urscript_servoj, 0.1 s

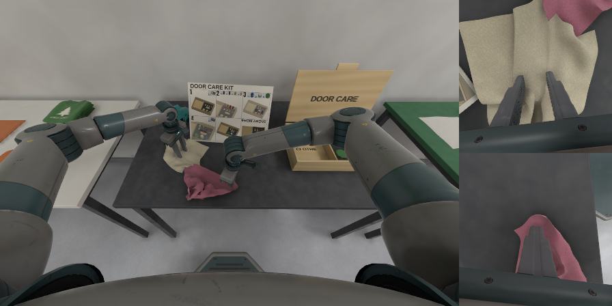R joints 75 18 -105 110 -114 75 -148, 471 -7 14, 4 4 -100, -91 42 -2, 0. L joints 70 37 -89 83 -104 77 -68, 652 249 14, -1 -2 -100, -91 42 0, 36. Torso joints 764. Base. Head 0 52. Camera 124 2 683, 62 0 -79, 0 -100 0
servoj([1.3023, 0.3200, -1.8411, 1.9238, -1.9823, 1.3020, -2.5855]) # right
rq_move(255) # right
servoj([1.2174, 0.6439, -1.5482, 1.4404, -1.8101, 1.3392, -1.1866]) # left
rq_move(183) # left
set_torso([0.764])
set_base([0.000, 0.000, 0.0000])
set_head([0.0001, 0.9059])

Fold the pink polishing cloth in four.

servoj([1.2774, 0.3275, -1.8721, 1.9034, -1.9735, 1.3089, -2.6001]) # right
servoj([1.2047, 0.6416, -1.5607, 1.4160, -1.8349, 1.3236, -1.2039]) # left
set_torso([0.761])
set_base([0.000, 0.000, -0.0004])
